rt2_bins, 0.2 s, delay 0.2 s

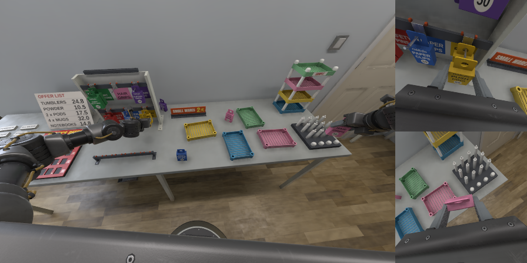R 560 -604 270, 56 -14 -82, -26 -97 -1, 53. L 689 366 125, 82 14 -55, 17 -99 0, 53. Base. Camera 128 5 692, 65 4 -76, 6 -100 0

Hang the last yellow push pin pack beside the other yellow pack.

0 128 128 128 128 128 128 136 134 129 125 128 128 128 136 128 128 128
